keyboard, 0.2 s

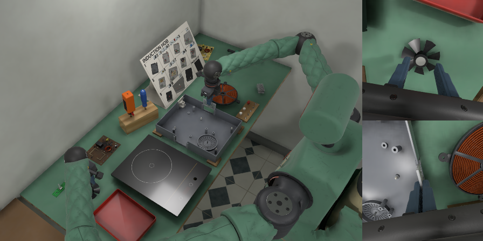R 149 1201 1189, 0 100 0, 56 0 83, 3. L -388 1239 722, 1 100 0, -56 0 -83, 46. Base. Camera 1289, 0 75 66, 100 0 0

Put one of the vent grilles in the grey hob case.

R> f5 x3
